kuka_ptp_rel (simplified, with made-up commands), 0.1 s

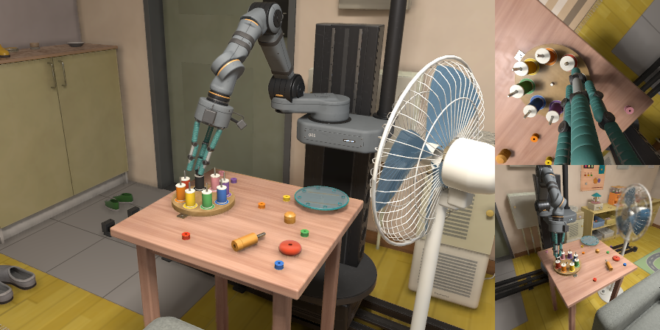R joints 63 -61 27 103 -31 41 10, 571 -218 83, 27 -21 -94, -16 -97 17, 24. Torso joints 627. Base. Camera 1534 492 550, -81 -46 -36, -49 87 0

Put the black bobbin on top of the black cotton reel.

PTP_REL {A1 -0.04, A2 0.03, A3 0.05, A4 -0.05, A5 0.00, A6 0.03, A7 -0.01}
GRIP(19.9)
